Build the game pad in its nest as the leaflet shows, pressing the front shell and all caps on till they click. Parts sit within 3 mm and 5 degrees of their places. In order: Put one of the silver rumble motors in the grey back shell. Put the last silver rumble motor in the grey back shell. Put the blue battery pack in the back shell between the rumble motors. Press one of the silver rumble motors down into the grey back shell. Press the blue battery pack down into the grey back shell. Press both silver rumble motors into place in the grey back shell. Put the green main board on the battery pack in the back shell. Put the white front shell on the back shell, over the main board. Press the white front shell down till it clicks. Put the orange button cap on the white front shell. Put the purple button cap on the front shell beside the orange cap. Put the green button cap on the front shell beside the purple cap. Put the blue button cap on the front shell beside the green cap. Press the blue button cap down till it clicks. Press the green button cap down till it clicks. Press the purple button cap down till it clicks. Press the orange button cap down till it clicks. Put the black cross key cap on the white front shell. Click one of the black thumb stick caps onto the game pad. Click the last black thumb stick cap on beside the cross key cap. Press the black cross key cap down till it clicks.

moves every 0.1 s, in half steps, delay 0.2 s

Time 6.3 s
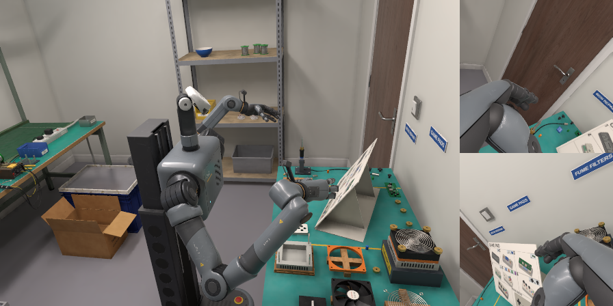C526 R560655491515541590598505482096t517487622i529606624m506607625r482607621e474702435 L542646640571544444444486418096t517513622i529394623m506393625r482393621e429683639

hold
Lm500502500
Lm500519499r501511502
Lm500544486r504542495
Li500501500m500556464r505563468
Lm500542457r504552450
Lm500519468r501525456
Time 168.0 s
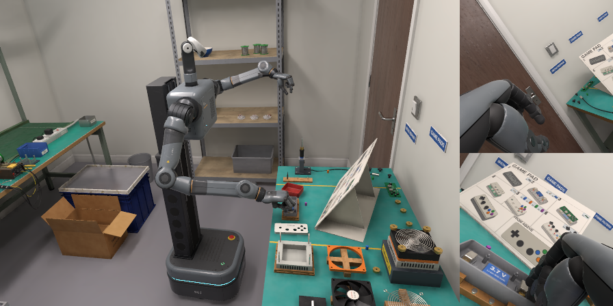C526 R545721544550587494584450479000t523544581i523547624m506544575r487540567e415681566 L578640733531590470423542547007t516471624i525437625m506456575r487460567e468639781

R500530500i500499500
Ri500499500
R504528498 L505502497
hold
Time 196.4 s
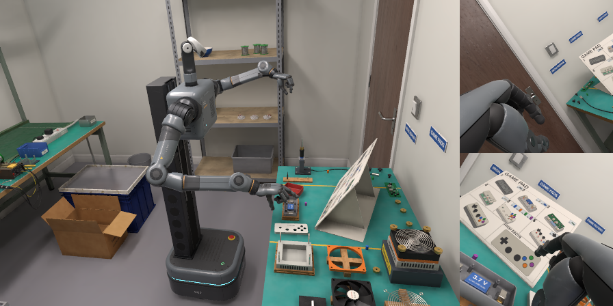C526 R540709542550587493584450479070t517488622i529605624m506544575r487540567e408672559 L578640733531590470423542547007t516471624i525437625m506456575r487460567e467639781

R501422477491510505500t500512500i499489500e506462460 L437538473
R502408471491514505500t500510499i499491499e509460458 L426544465
R505402468491516505500t500507500i499490500 L424550462
R507402467490518508500t500506500i500499500r500500499 L424554462
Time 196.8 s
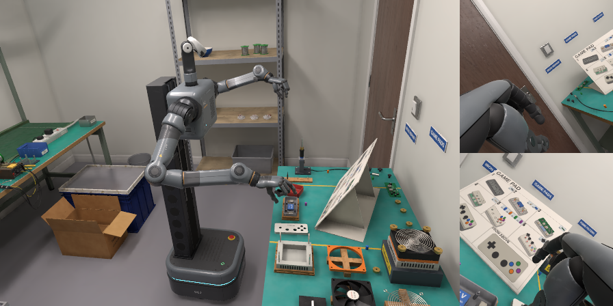C526 R540695537546587486584452476044t517506624i527588625m506544575r487540567e409665551 L567648728531590470423542547007t516471624i525437625m506456575r487460567e454645780

R506402465490520508500t500509500i500497500m500500498r500500498 L430556463
R505402463494522506500t500503500i500497500m500500499r500500499 L437550469
R506402460496524505500t500499500i500495500e539456463 L449542473
R507406459497528506500t500498500i500499500m500500501r500500501 L462530480
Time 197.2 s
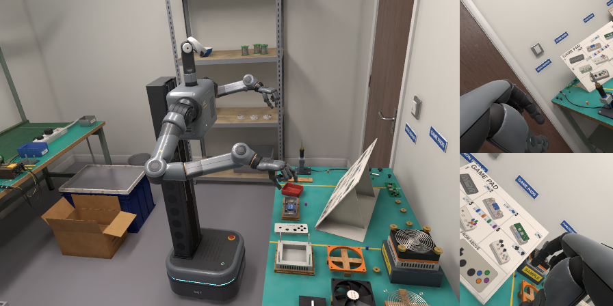C526 R541673529539588474582454467032t517515623i527583625m506544574r487540566e415657543 L551660720531590470423542547007t516471624i525437625m506456575r487460567e437650774

R509412458498532505500t500501500i500498500 L474520487
R508430461502530504500t500506499i500494499m500500499r500500499 L487510493
R508448468503526501500t500501500i500498500m500500501r500499500
R506466478503520501500t499498500i500501500r500500501
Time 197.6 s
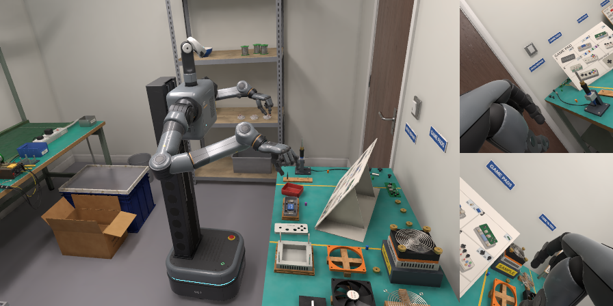C526 R542654520530589466575456451031t517514623i526579625m506544575r487540567e425649536 L544666716531590470423542547007t516471624i525437625m506456575r487460567e431651770

R504480486503512501500m500500501r500500501
R501492493500506500500t500498500
hold
R500500500
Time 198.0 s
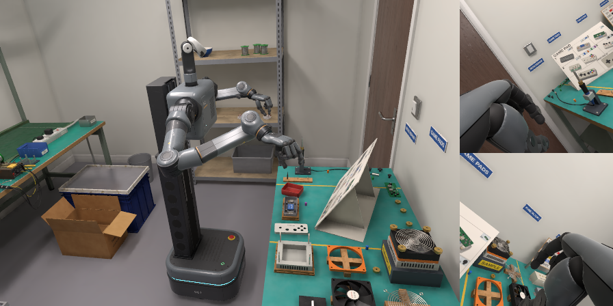C526 R543647516525590465569458441031t517514623i526578625m506544575r487540567e431647535 L544666716530590470423542547007t516471624i525437625m506456575r487460567e431651771

hold
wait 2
R503500501
hold
hold
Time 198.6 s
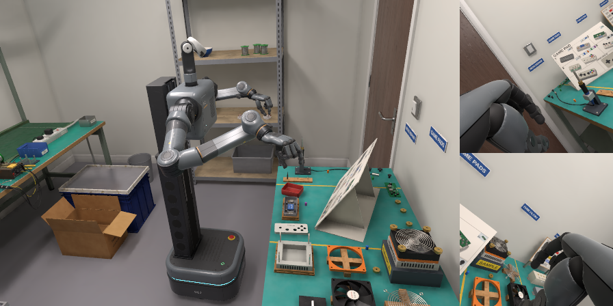C526 R544647516525590464569457441031t517514623i526579625m506544575r487540567e431647535 L544666716530590470423542548007t516471624i525437625m506456575r487460567e431651771

hold
B500500506
B500500520
R501500502 B500500538
L499500503 B500500549
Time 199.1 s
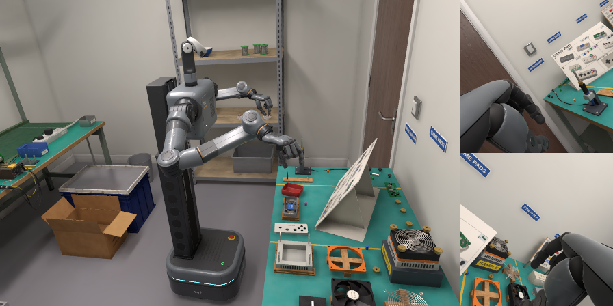C526 R545647517525590464569457442031t517514623i526579625m506544575r487540567e433647535 L543666717531590470422542547007t516471624i525437625m506456575r487460567e429651771

B500500546
B500500531
B501500512
R497500495 L500500496 B504500508
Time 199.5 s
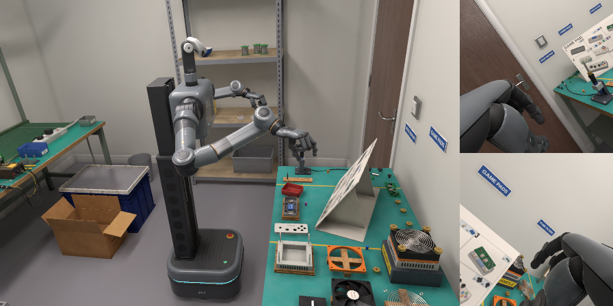C526 R564647534530590468577457452031t517514623i526579625m506544575r487540567e450647536 L534666732534590475416542536007t516471624i525437625m506456575r487460567e414651769

L503500496 B509500518
R503502501 B514500536
R507502505 L505502504 B519501551
R507500508 L503502505 B523501562
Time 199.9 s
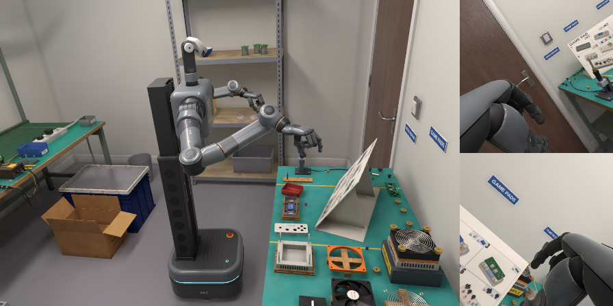C526 R573647540532590470579457456031t517514623i526579625m506544575r487540567e459647537 L534665736536590477415542531007t516471624i525437625m506456575r487460567e413651768

R505500504 L499502503 B527502570
L498500501 B529502574
B530502578
B530502577
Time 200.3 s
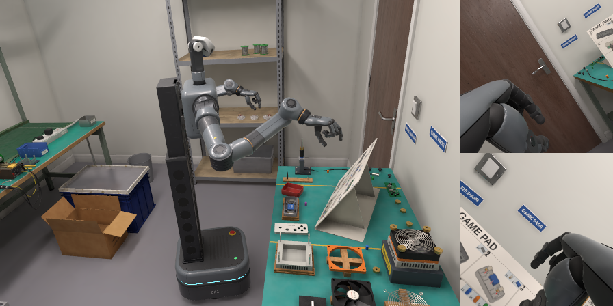C526 R606647571537590477586457472031t517514623i526579625m506544575r487540567e495647544 L528666755540590484410542514007t516471624i525437625m506456575r487460567e403651761

R499498503 B530503577
B529502573
B526502566
B522502555
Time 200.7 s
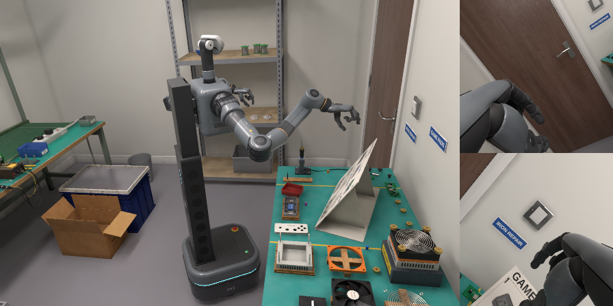C526 R632648607541590484590457490031t517514623i526579625m506544575r487540567e532647562 L518666772542590492409542496007t516471624i525437625m506456575r487460567e394651752

B518501546
R495498496 B514501533
L499500498 B509501520
R497500495 L501500497
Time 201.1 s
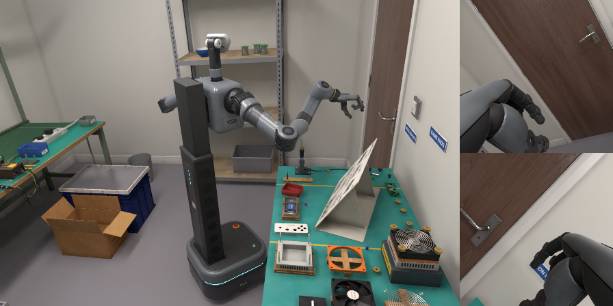C526 R647648639543590491590457504031t517514623i526579625m506544575r487540567e553647576 L509666785543590499411542481007t516471624i525437625m506456575r487460567e389651746

R499500494 L501498497
R497498495
hold
hold
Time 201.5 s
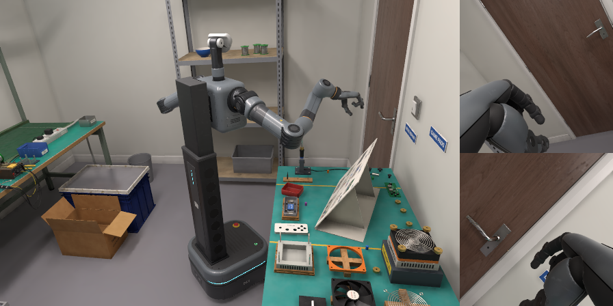C526 R649648644543590492590457506031t517514623i526579625m506544575r487540567e555647578 L508666786543590500412542479007t516471624i525437625m506456575r487460567e389651745

hold
hold
hold
hold
